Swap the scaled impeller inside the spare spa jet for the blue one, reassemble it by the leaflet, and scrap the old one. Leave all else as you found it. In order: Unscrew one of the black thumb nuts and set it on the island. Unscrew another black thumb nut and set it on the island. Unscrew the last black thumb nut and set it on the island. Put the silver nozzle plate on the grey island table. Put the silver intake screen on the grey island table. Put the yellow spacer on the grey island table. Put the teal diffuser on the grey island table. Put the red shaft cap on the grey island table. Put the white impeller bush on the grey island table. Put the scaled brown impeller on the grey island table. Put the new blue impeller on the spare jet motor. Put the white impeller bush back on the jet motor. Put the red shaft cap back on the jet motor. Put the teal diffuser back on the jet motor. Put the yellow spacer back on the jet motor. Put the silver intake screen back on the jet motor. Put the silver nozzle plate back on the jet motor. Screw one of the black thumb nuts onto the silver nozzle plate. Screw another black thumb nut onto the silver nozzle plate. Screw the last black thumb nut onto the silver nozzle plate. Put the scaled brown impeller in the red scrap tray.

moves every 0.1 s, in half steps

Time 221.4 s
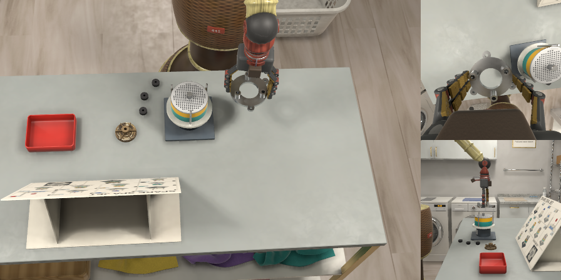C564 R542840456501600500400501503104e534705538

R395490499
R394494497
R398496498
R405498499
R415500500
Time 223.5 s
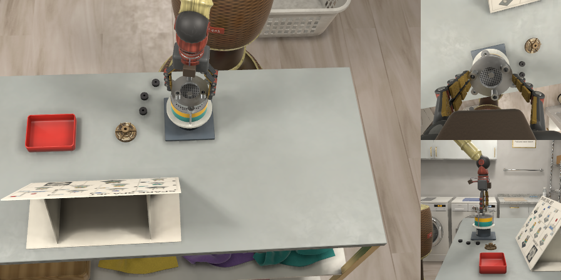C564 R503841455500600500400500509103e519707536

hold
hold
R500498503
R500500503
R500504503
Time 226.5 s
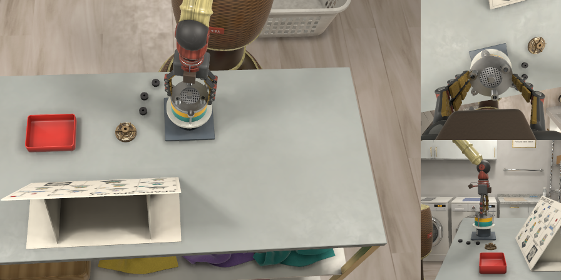C564 R503848454500600500400500509103e518709533

hold
hold
R500498503500500500517
R500496503
R500494503
R500494503501498498500
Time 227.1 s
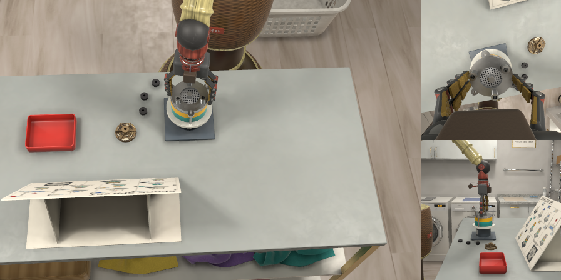C564 R503848454499600500400499509106e519709533

hold
R497494503
R497484503500502500500
R497470503
R491458511
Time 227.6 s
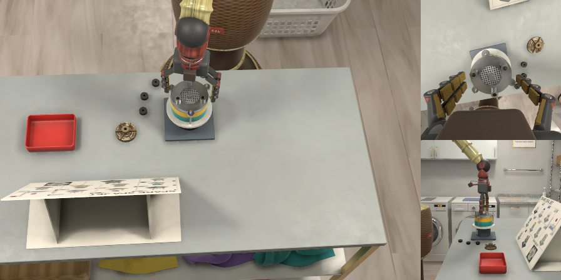C564 R503845455500600500400500509120e519708535

R480452523
R462460544
R446474562500498500500
R436486574
R433494577500498500500
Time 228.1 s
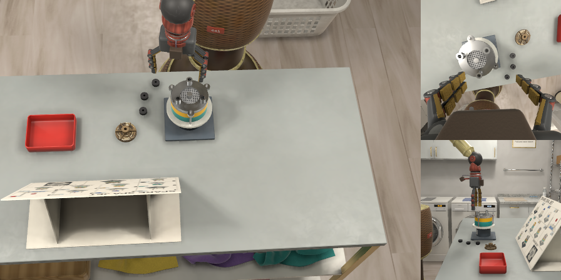C564 R492837467500600499400500508120e516702547

R433508577
R436526574502498501500
R447552560
R461574545502498501500
R479590527
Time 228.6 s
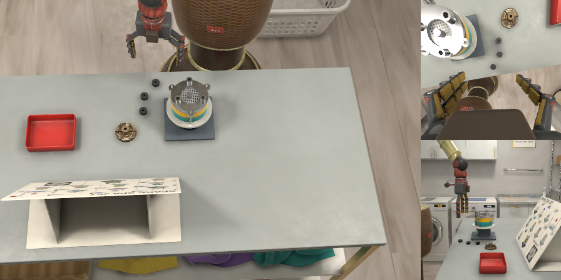C564 R477847484501600499400501506120e510703550

R492596512502498501500
R499594504
R500586503500498503500
R502572501499496502500
R503556503
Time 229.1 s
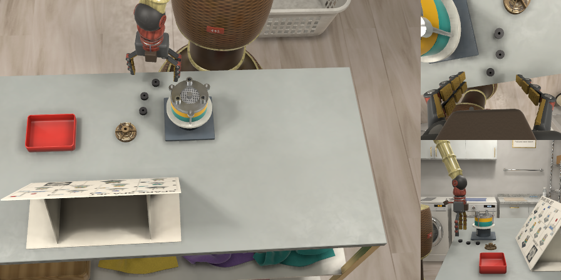C564 R476871485501600501400501504120e502715537

R502538501
R503524503499500502500
R502510501
hold
hold
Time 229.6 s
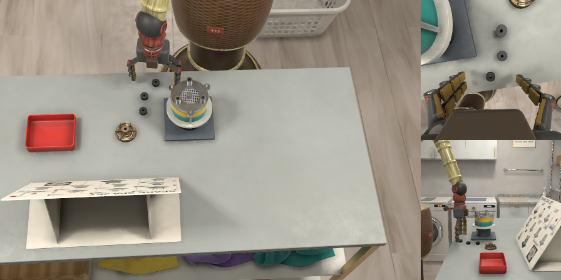C564 R476878485500600500400500504120e500718533

hold
hold
R502498501
hold
hold
R502496501
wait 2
R502502501500500500460
R502508501500500500460
R502506501500500500460
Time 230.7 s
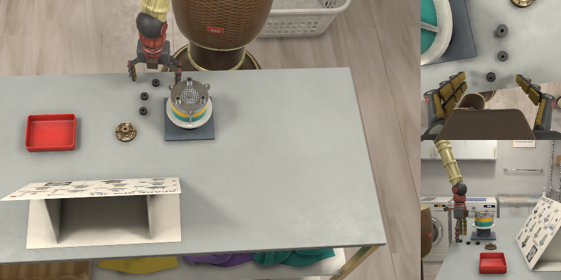C564 R476879485500600500400500504120e500719533

hold
hold
R502496504500500500460
R500496503500500500460
R502496501500500500460
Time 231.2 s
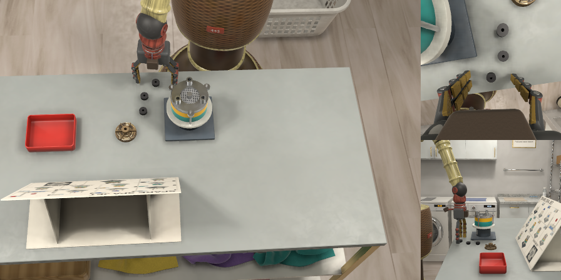C564 R476879485500600500400500504095e500719533

R502498501500500500460
R502498501500500500460
R500498503500500500460
R500496503499500502468
hold
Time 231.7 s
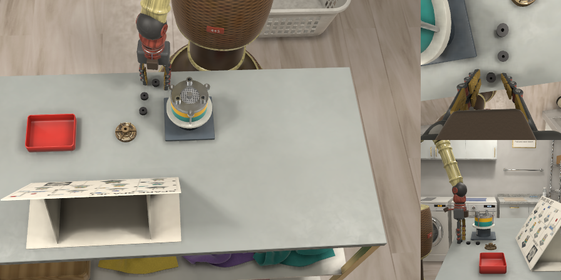C564 R476879485500600500400500504049e500719533

hold
hold
R500498500500500500481
hold
hold
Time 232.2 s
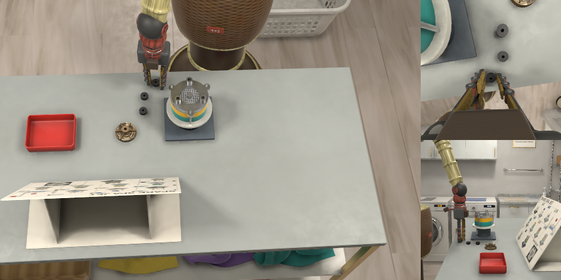C564 R476879485500600500400500504025e500719533

hold
hold
hold
R502494501
R502482501500500500490
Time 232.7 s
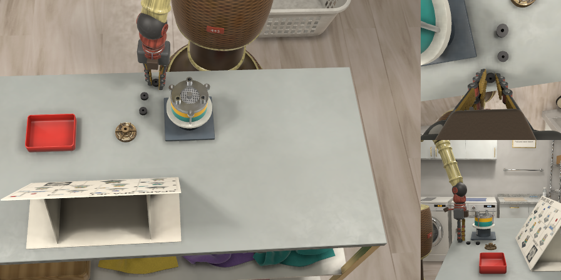C564 R476879485500600500400500504023e500719533

R502464501
R503438500500494500500
R505416497500490500500
R509400489501490498500
R513394482501488498500
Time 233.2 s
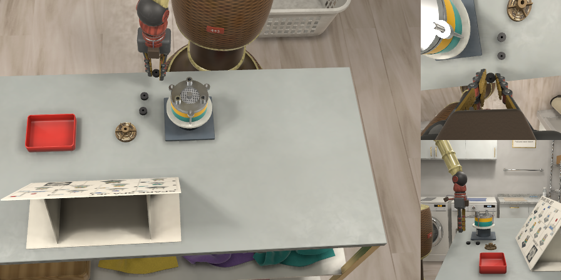C564 R477862484499600499400499498022e506709542

R514392478501488498500
R517394472501488498500
R524404457501488498500
R530420444501488498500
R536450431500488500500
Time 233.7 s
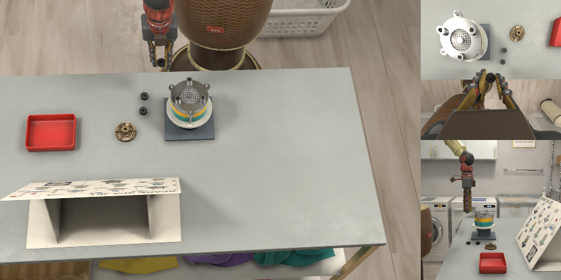C564 R482836474500600500401500487022e514701550

R539478428500488500500
R533504441500488500500
R524518460498490499500
R512524484
R501520498498498499500
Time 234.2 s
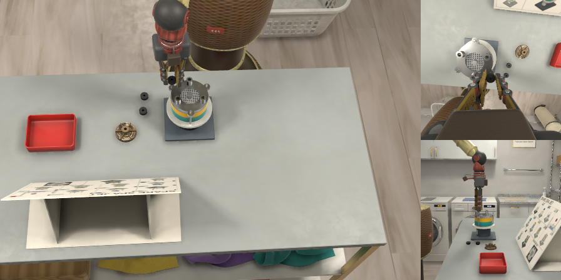C564 R490837460500600501402500478022e515704541

R499510504
R500502503
hold
hold
hold
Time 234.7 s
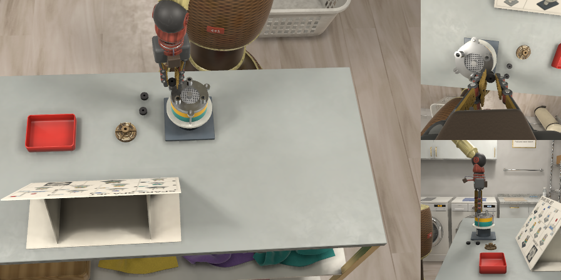C564 R490839460500600500403500478022e514705540

R500498503
R499500504
R499504504
R500508503
R499510502
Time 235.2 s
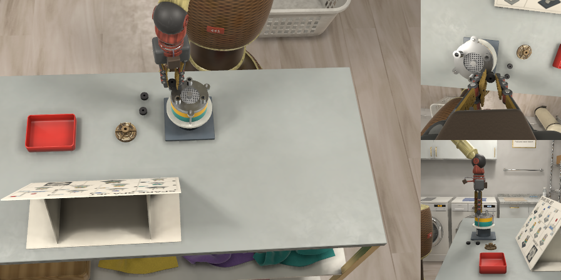C564 R490841460500600500403500478022e514706539

R499508502
R500510503
R502508501
R502508501
R500504503
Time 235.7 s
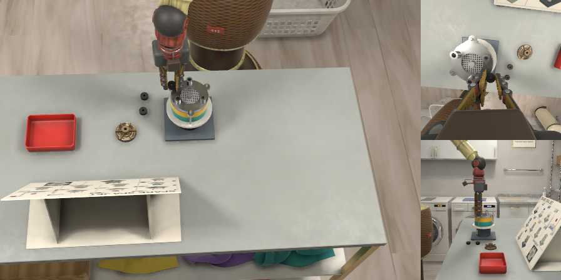C564 R490843460500600500403500478022e514707538

hold
hold
hold
R502502501498508499500
R502504501500548500500
R502504501500590500500
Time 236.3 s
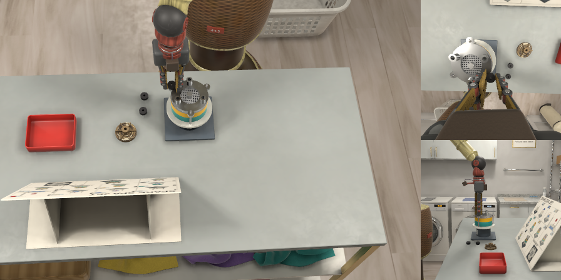C564 R490843460500600500400500492022e514707538

R502504501500612500500
R502504501500616500500
R502504501500616500500
R503504500499614502500
R503504500499614502500
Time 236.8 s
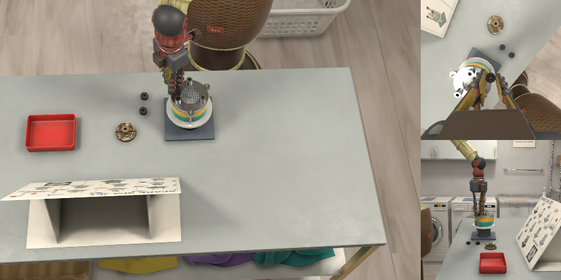C564 R490843460500600500444500583022e514707538

R503504500500616500500
R501504498498616499500
R501504498499616502500
R501504498499616502500
R501504498497616500500
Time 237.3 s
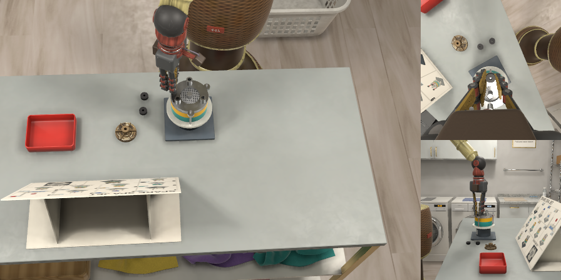C564 R490843461500600501547500588022e514707537

R501504498498614499500
R500504497498614499500
R500504497499616502500
R500504497499608502500
R498504499499568502500
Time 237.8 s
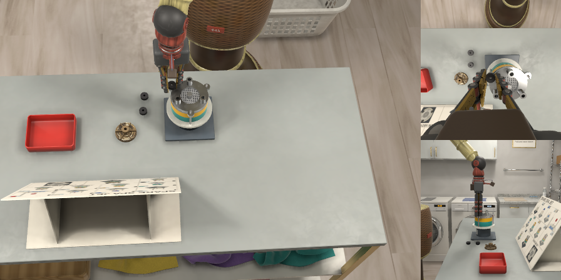C564 R490843460500600501600500503022e514707537

hold
hold
hold
R498502499499500502510
R498500499
R498498499
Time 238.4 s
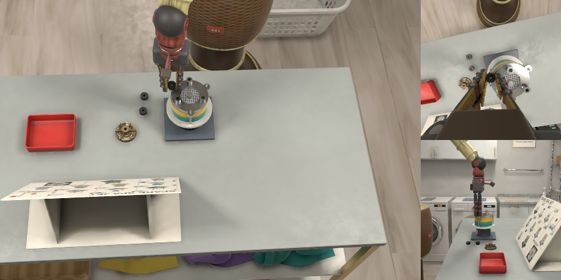C564 R490843460500600501600500493024e514707537

R498496499497490500500
R500494503498450499500
R500494506500406500500
R500494506500384500500
R500496503500382500500
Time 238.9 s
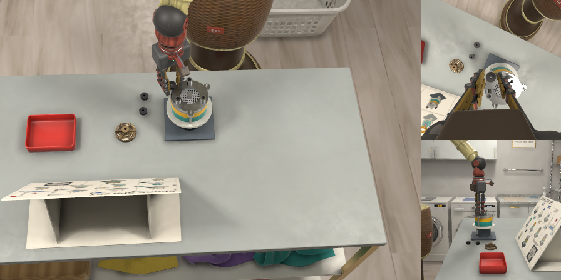C564 R490843460500600500581500559032e514707538

R499498502498382499500
R499498502498380499500
R500496503500380500500
R500496503500382500500
R500496503500382500500
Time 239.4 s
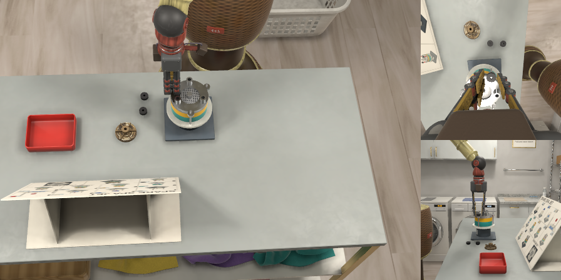C564 R490843460500600500482500598032e514707538

R499498502500382500500
R499498502500382500500
R500498503500382500500
R500496503498380499500
R500496503498380499500
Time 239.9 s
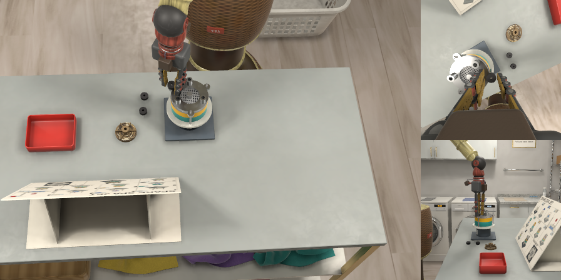C564 R490843460500600500404500526032e514707538

R499496502500382500500
R499498502500382500500
R499498502500382500500
R500498503500382500500
R500496503499382502500
